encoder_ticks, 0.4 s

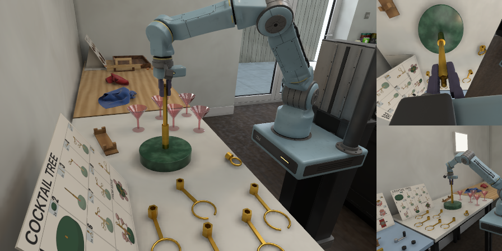R joints -28 41 -53 82 9 87 25, 617 -27 260, 0 1 -100, -98 -18 0, 14. Torso joints 514. Camera 797 760 524, -30 -85 -43, -95 31 3
1734,2518,1440,2984,2146,3041,2334,14,514

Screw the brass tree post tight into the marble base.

1679,2610,1252,2984,2248,3149,2806,0,515
